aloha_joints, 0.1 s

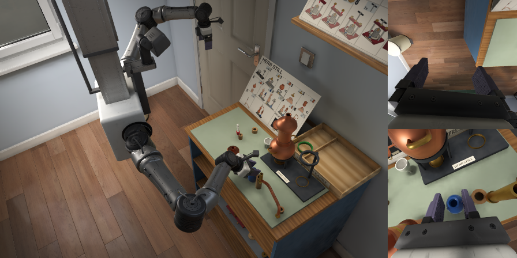R joints 104 78 -121 129 -150 52 78, 497 -375 941, 76 -2 -64, -3 -100 -1, 38. L joints 133 49 -116 91 117 -98 38, 517 326 1190, 0 0 -100, 0 -100 0, 94. Torso joints 278. Base. Camera 78 -1116 2115, 15 67 -73, 95 -30 -8
[2.313, 0.858, -2.019, 1.591, 2.037, -1.704, 0.657, 1.00, 1.811, 1.362, -2.115, 2.246, -2.614, 0.899, 1.358, 0.41, 0.278, 0.000, 0.000, 0.000]

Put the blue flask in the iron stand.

[2.313, 0.858, -2.019, 1.591, 2.037, -1.704, 0.657, 1.00, 1.809, 1.362, -2.115, 2.246, -2.616, 0.899, 1.357, 0.17, 0.278, 0.000, 0.000, 0.000]
